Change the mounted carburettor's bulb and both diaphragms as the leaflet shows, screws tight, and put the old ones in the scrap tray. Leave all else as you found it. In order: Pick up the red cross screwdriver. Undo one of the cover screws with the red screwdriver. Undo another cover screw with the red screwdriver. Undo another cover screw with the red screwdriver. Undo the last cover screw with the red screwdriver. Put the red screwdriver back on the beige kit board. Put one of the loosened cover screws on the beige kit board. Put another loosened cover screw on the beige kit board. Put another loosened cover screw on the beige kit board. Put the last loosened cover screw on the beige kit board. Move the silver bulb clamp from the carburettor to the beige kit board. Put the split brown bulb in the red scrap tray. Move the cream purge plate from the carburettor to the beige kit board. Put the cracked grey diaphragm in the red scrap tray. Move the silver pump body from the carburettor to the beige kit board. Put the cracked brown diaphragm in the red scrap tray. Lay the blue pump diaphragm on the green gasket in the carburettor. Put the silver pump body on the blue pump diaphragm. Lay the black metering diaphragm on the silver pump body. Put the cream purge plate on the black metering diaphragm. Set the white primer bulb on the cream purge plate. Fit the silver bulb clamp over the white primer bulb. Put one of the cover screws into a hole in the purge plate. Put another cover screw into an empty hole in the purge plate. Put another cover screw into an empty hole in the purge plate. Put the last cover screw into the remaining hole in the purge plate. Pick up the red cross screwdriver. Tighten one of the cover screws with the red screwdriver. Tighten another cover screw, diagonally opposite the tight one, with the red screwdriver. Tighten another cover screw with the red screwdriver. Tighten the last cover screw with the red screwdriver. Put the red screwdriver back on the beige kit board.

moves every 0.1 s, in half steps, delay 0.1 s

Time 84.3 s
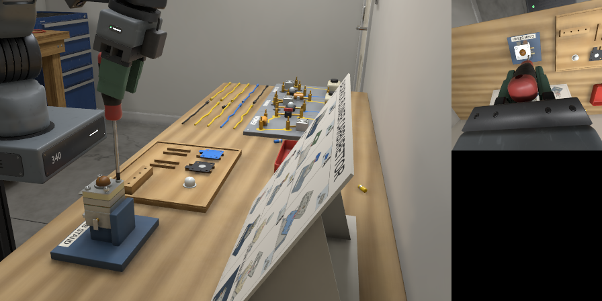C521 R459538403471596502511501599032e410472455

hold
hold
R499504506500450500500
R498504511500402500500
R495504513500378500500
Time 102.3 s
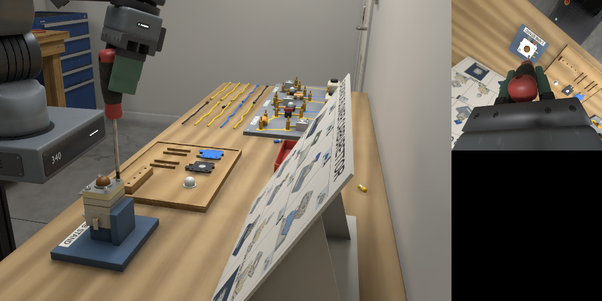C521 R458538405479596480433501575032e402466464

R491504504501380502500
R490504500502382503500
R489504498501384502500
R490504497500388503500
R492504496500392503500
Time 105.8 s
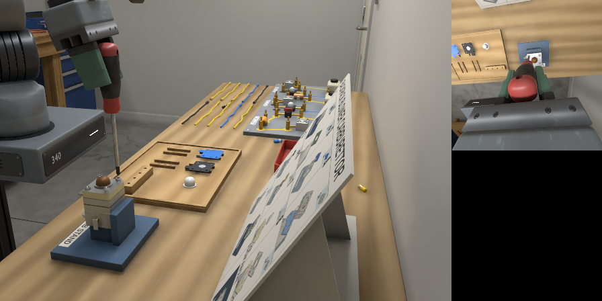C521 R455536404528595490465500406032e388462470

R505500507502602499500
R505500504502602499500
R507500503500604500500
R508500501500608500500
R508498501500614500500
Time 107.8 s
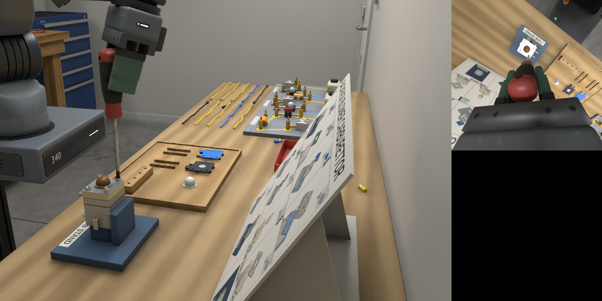C521 R459538404474596485451501587032e406468460

R495504503502452499500
R492504506502404499500
R489504508502384499500
R491504504501382502500
R490504500502382503500
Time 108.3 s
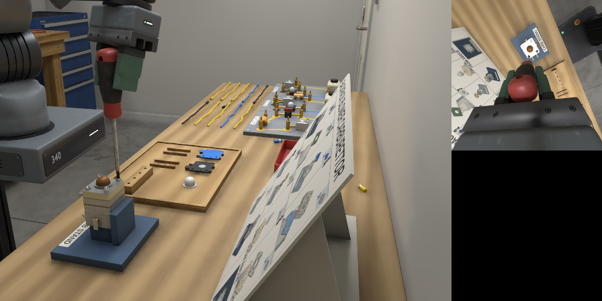C521 R457538406490596472408502540032e396463468

R489504498502382503500
R490504497501388502500
R492504496500394503500
R494504495500398503500
R494504492500398503500
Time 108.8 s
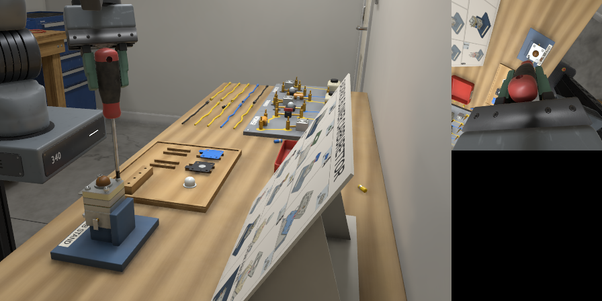C521 R455538405518595476418502443032e388461472

R496504491500396503500
R498504490500396503500
R499504488498392501500
R502504489498388501500
R505504489498384501500
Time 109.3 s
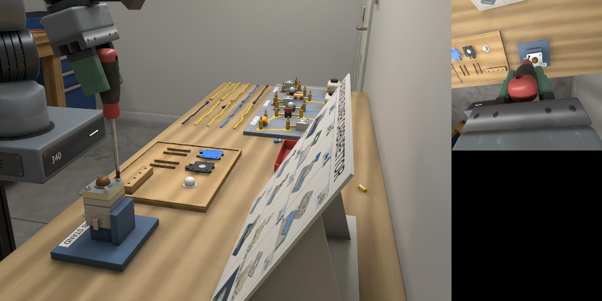C521 R455538403530595502500502400032e391463464

R506504491497382500500
R507504493496380498500
R508504494496382498500
R511504495499382498500
R512504496499382498500
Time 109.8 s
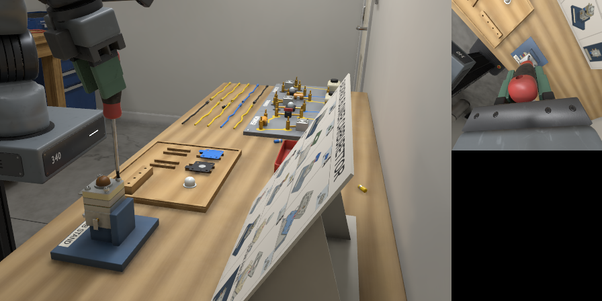C521 R456538401513596526588501452032e401469452

R510504500498382497500
R508504501499382496500
R506500501500396497500
R503492500502438499500
R500484500499494498500
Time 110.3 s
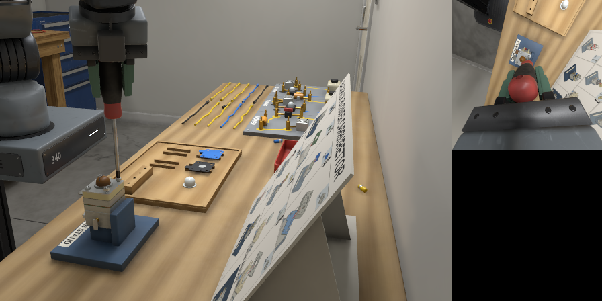C521 R458538401486596526588501547032e408473449

R494486499499556498500
R492494499500600500500
R493498500500618500500
R491498501500620500500
R491498504500620500500
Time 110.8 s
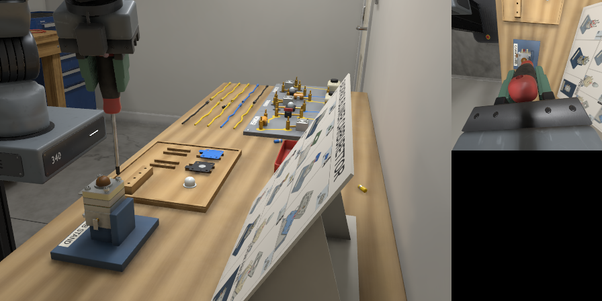C521 R457535401506596528598500480032e401469452

R493500505500622500500
R495498506500622500500
R496498508501622502500
R497498510501622502500
R500500510500618500500
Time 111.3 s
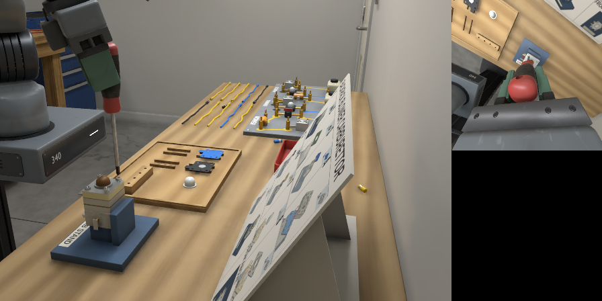C521 R455535403528596508526500404032e391463465

R501500509500614500500
R503500508500608500500
R503498505500604500500
R506498505500602500500
R506500505502602499500
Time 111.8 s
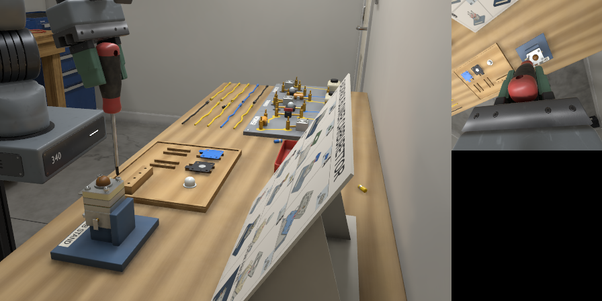C521 R455535405522596480433500426032e388461472

R507500503502604499500
R507500500500608500500
R508500501500614500500
R509500499500620500500
R508500497500622500500
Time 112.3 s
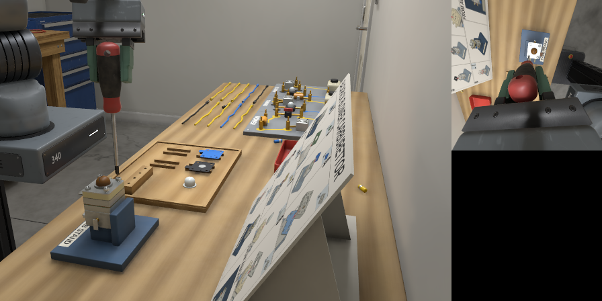C521 R457536406496596471401500514032e396463468

R508500494500622500500
R507500493497624500500
R505500494498612501500
R502502496500580500500
R500506497500544500500
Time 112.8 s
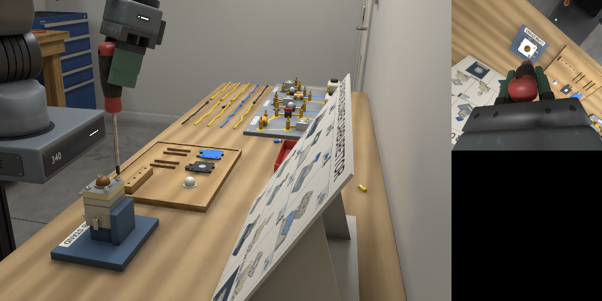C521 R459536404473596489462500593032e407469459

R498512501
R500514503500494500500
R500510503499466498500
R498504504500452500500
R500504503500466500500
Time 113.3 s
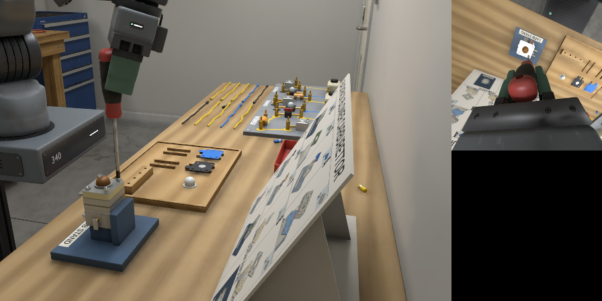C521 R459538404474596487460501592032e406468460

hold
hold
R497504502502452499500
R492504506502404499500
R490504507502380499500
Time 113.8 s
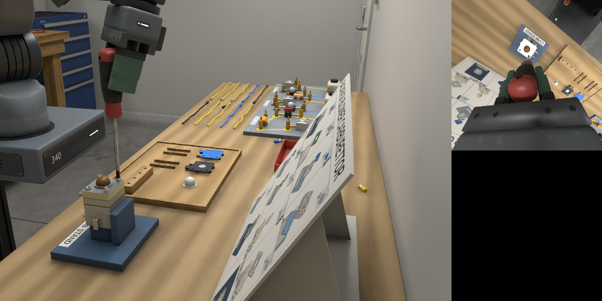C521 R459538405479596480433501574032e402466464

R491504504501382502500
R490504500502382503500
R489504498501382502500
R490504497501386502500
R492504496500392503500
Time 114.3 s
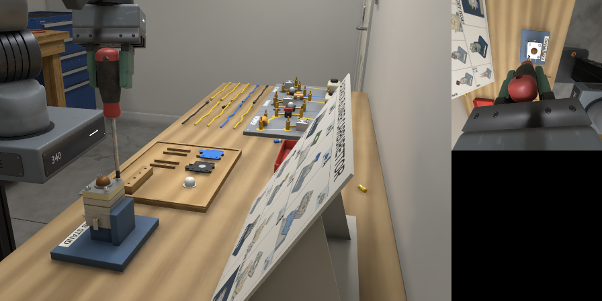C521 R456537405509595472403502477032e390462471

R495504493500396503500
R494504492500396503500
R496504491500394503500
R498504490498394501500
R499504488498392501500
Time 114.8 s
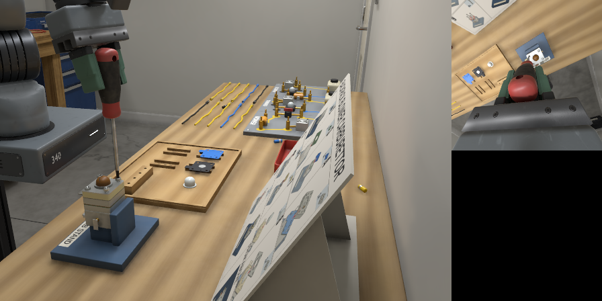C521 R455537404528595490462501408032e389462469

R502504489498386501500
R503504490498382501500
R505504494497382500500
R505504497497396500500
R503502498499438498500
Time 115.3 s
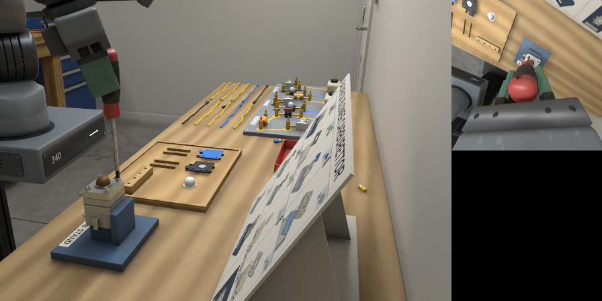C521 R455537402524595518560501420032e396466457

hold
R500504500500496500500
hold
hold
R500494500
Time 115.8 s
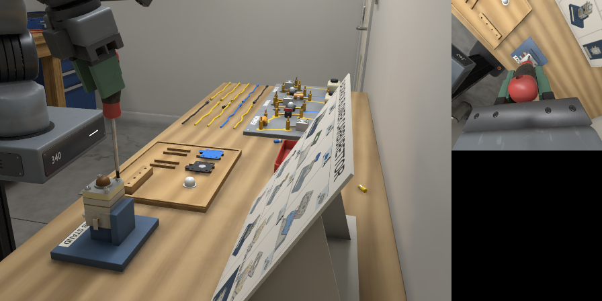C521 R455537402520595522573500432032e397467456

R501484502500508500500
R500476503500546500500
R497476507500588500500
R496482508500610500500
R496490508500614500500
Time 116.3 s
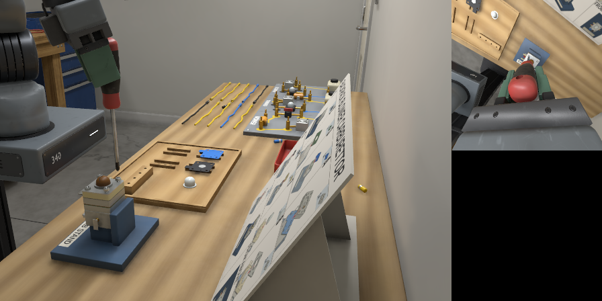C521 R455533403528595509529500404032e392463463

R496496505501614502500
R495496503501612502500
R494496502500612500500
R492496499500610500500
R491498494500610500500
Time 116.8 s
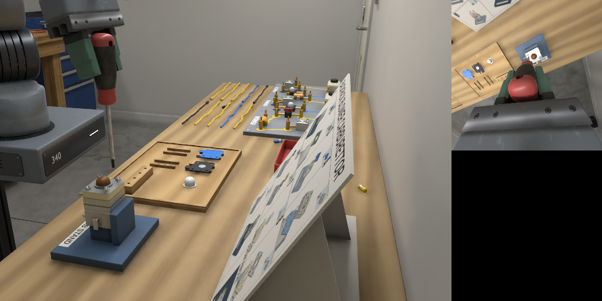C521 R453532403522596481434501425032e387461472

R491498491500610500500
R490500490500612500500
R489500488500614500500
R490500485500614500500
R491500484500614500500
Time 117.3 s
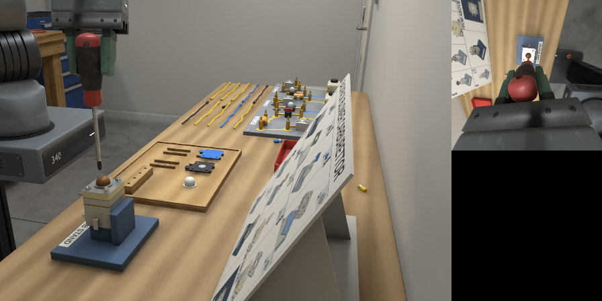C521 R451532401496596471401500516032e392462469

R491502484500616500500
R492502486500616500500
R494502487498614501500
R496502488498614501500
R499504488498614501500
